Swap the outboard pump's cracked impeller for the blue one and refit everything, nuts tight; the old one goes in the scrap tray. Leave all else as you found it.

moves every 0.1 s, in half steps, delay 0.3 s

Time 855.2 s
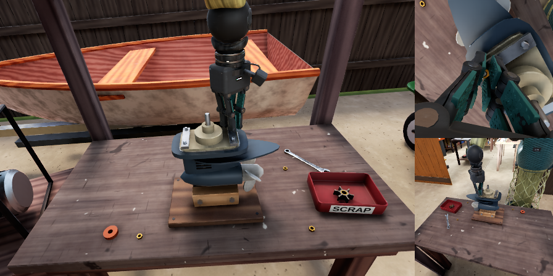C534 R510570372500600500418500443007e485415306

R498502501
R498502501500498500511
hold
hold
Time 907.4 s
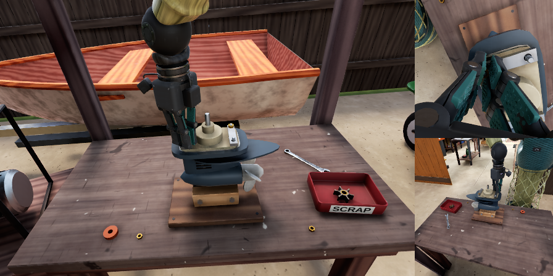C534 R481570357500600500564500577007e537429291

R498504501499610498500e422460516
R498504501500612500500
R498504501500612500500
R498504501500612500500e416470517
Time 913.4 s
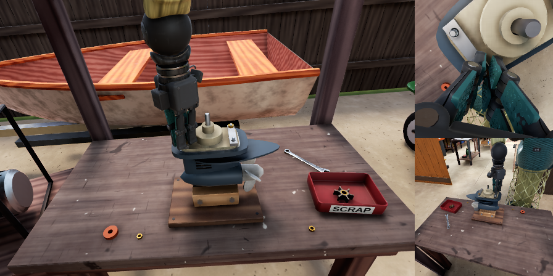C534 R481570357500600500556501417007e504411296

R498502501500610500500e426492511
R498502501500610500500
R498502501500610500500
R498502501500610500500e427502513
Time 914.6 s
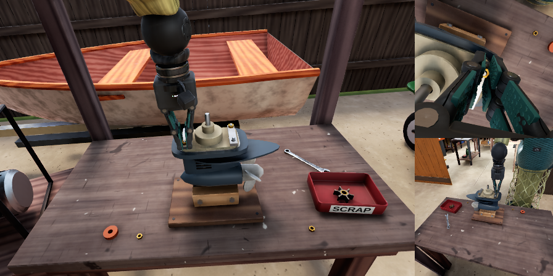C534 R481570357500600500400500492008e462407301

hold
hold
hold
hold
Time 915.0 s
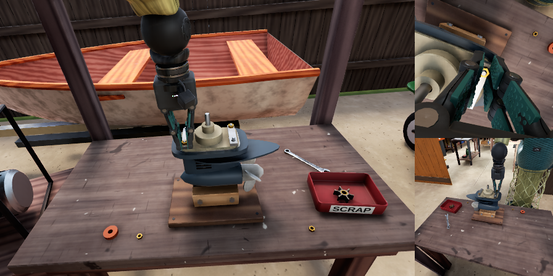C534 R481569357500600500401500490018e462407301

hold
R500488500
R500472500
R500456500
R502444499500496500526
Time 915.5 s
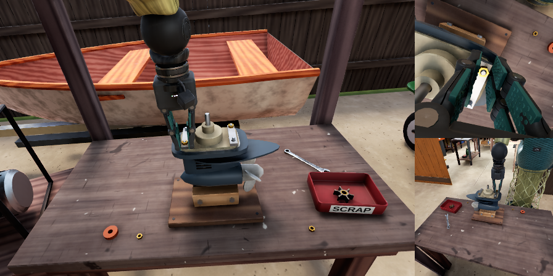C534 R481569357500600500400500490018e462407301

R511436496500482500500
R526434493500466500500
R555454483500454500500e571468456
R582478475498444501500
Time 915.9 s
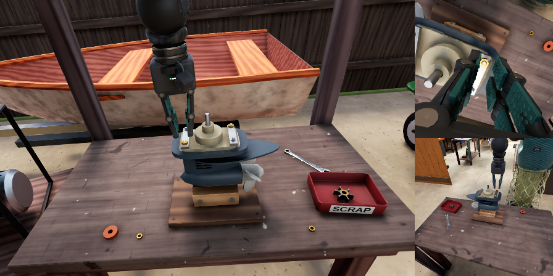C534 R481559357500600500401500487026e460402295

R598498471498434501500
R603508470500426500500
R602516469500418500500e633512467
R601522467499414498500e635520466
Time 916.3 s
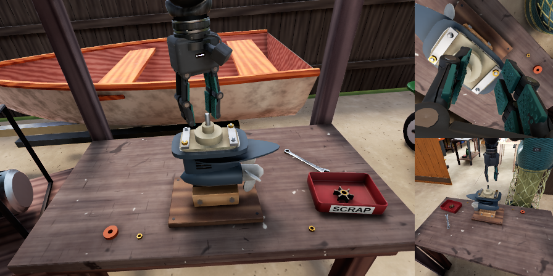C534 R495551353500600500412500452044e474396286

R599532468499412498500
R598542471500410500500
R592550472500408500500
R586558473502406499500e624560468
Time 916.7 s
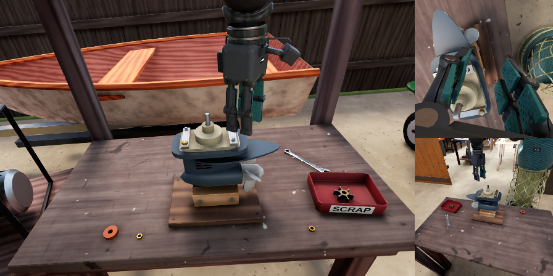C534 R517555347500600500458500409044e503398280

R579568477501406497500e617570472
R572578478501406497500e607578479
R563586481500406500500
R550592483500410500500
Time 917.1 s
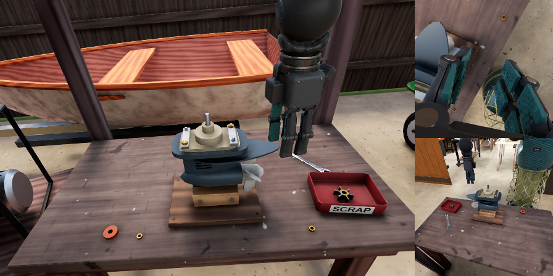C534 R537567341499600500526501403044e532408273

R542598486501412497500e572590501
R534600490501416497500
R526602493500422500500
R519604494500426500500
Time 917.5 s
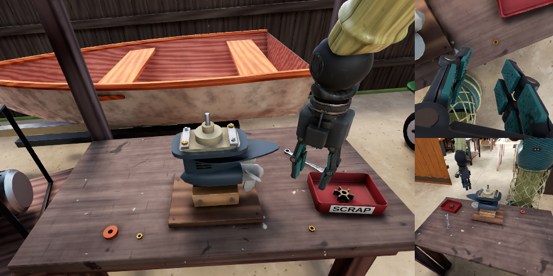C534 R551586337499600500582501443044e554427270

R511604496502432499500e531588524
R505598497502442499500e524582523
R502576499502458499500e513562523
R498550501502474499500e504538519
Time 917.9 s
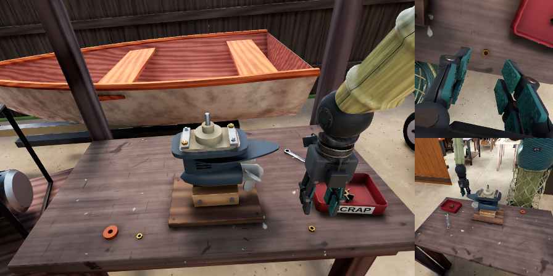C534 R557609336500600499600500498044e566447272

R497522502e500518512
R497506499500498500500e500504504
Re500498500
hold
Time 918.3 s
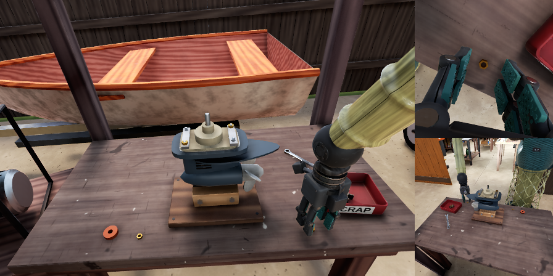C534 R557624335500600500597500526044e570462276

R498498501500500500477
R499500503
R499506503
R498518501
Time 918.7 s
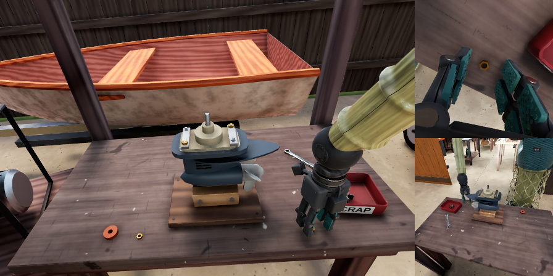C534 R557624335500600500597500526044e570462277

R498526501
R497522499
R497512499503502501500
hold
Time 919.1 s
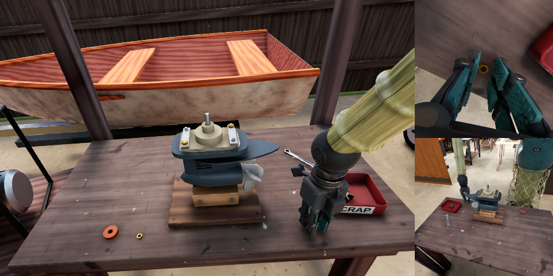C534 R557627336500600500597500526021e569464278

R499504498500500500500
hold
hold
R500504500500500500490
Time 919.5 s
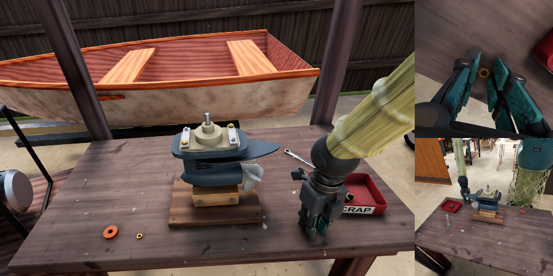C534 R557629336500600501597500525021e569466280

R500504500500500500490
R500504500500500500490
R499502498500500500489
hold
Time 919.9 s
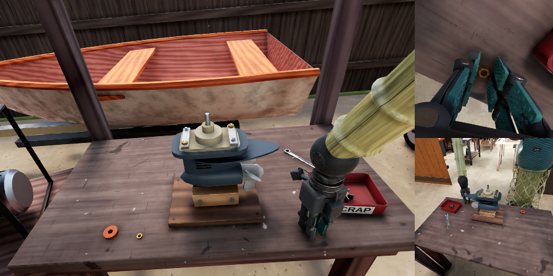C534 R557629336500600500597500525017e569466280

hold
hold
hold
hold
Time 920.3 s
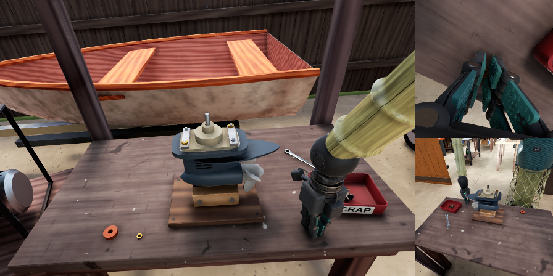C534 R557629336500600500597500526007e569466280

hold
R500492500
R498478501500498500500
R497450499500488500500
R496424500500478500500e512456452
R492404502500468500500e516452438
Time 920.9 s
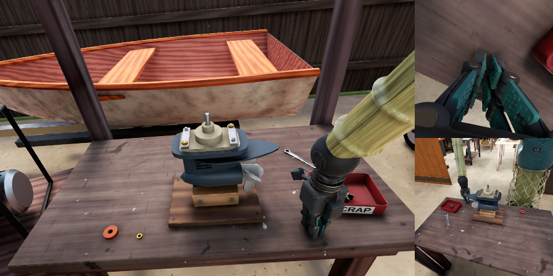C534 R557628336500600500597500526007e569465280

R489396504500460500500e512450436
R484394509500454500500e509452438
R477398513497452499500e507460446
R469398515497448499500e503464452
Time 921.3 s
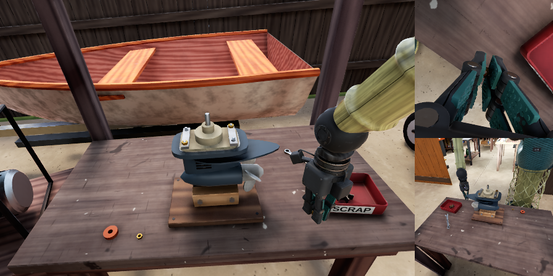C534 R556611336500600501590500544007e571456270

R462400519498446501500e500466459
R454404521500442500500e495468471
R447408527500440500500e491472484
R437418531498440501500e487476498
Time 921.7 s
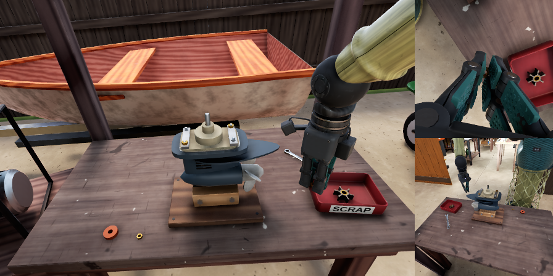C534 R551589339500600501568500574007e573447258

R432426533498440501500e484480509
R427434538500440500500e481482520
R421442539500440500500e480486530
R413450541500440500500e477490540
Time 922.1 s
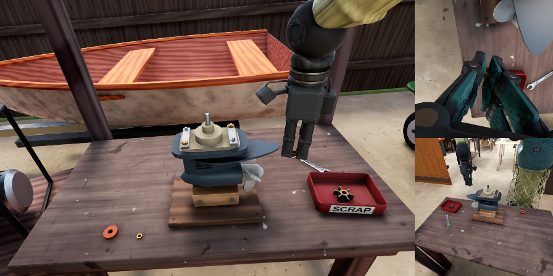C534 R539570344500600500529500596007e571440254

R411460545500440500500
R409468546501442502500
R405474548501442502500
R406482545500446500500e464502563
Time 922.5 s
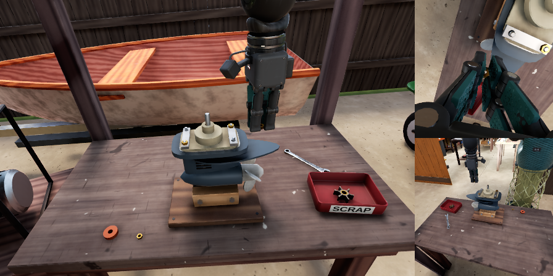C534 R521558353501600500484500599007e566436260

R404486546500448500500e463508564
R407494547501452502500
R411502545501456502500
R426526536501460502500
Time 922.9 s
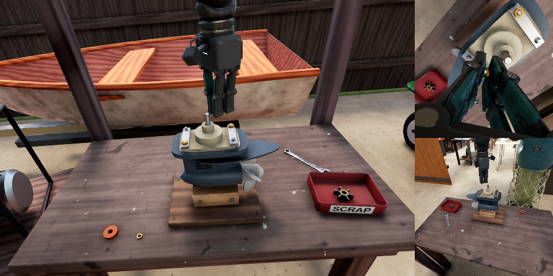C534 R501553362501600500444500583007e557435273

R448550526501466502500
R474560515501476502500e493538541
R491554505501484502500
R500534500501490502500
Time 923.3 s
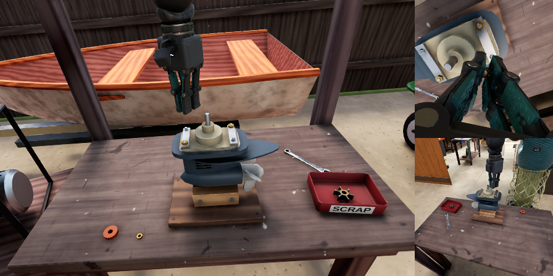C534 R483556371500600500420500560007e547437288

R501512497
hold
hold
hold
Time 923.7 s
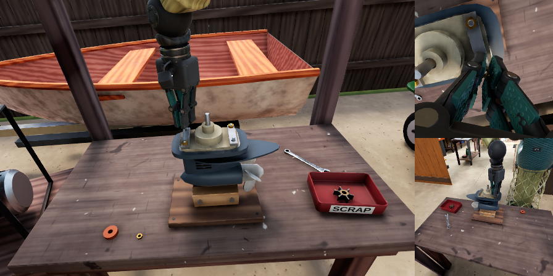C534 R481565372499600500414499551007e546443294

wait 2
R499502498
R499506498501500497500
R499510498
R498514501
R498516501
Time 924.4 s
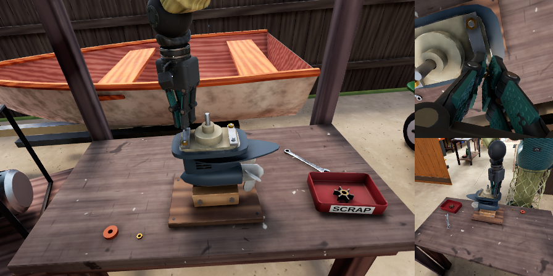C534 R481565372499600500414499551007e546443294

R500514500
hold
hold
R500506500500524500500
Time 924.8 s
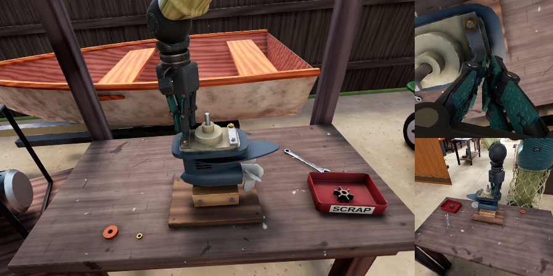C534 R481568372500600500414500551007e545444296

R500504500500552500500e488488502
R498504501500578500500
R498504501500598500500
R500504500500608500500e463464507
